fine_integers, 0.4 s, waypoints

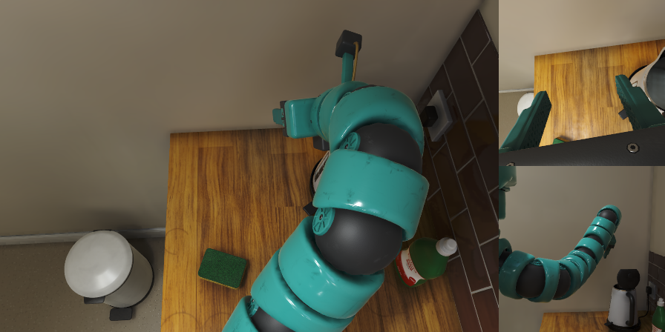R 634 -555 388, 58 17 -80, 15 -98 -10, 70. Camera 299 -462 889, 44 -1 -90, -5 -100 -1
63420,-55470,38773,-28458,-1638,-9376,7006

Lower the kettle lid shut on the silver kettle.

53773,-67670,33219,-27519,-834,-14270,7005
